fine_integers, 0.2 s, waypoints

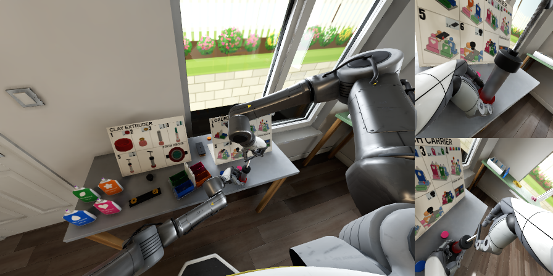R 497 -313 228, 0 0 -100, 12 -99 0, 21, tips 14 25 134, 16 77 135, 7 47 80, -11 43 71. L 501 -311 16, -21 -80 -57, -97 25 0, 26, tips 13 -19 134, 16 -75 135, 7 -48 68, -11 -47 60. Camera 136 -20 744, 70 -16 -69, -22 -98 0
49686,-31340,22764,-31322,-1906,27,2103,1430,2455,13397,1608,7695,13544,671,4662,7999,-1082,4312,7118,50087,-31142,1649,13909,-17988,7301,2605,1343,-1933,13421,1638,-7484,13544,696,-4834,6755,-1085,-4700,6030

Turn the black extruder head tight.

49715,-31430,22753,-30220,-8512,-81,1941,1430,2655,13397,1608,7495,13544,709,4686,7960,-1080,4311,7127,50099,-31154,1672,13917,-17988,7304,1125,1243,-3932,13020,1892,-5544,13028,696,-4836,6746,-1084,-4709,6032
